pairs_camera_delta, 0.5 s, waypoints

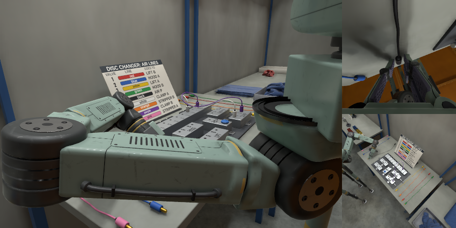R 13 157 608, 68 72 -13, 67 -54 51, 23. Base. Camera 362, -2 -95 -31

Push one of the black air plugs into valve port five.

position x=+0 y=+2 z=+1 rotation rx=+0.5 ry=+0.0 rz=+0.1 grip=-23 | base forward=+0 left=+0 turn_left=+0.0
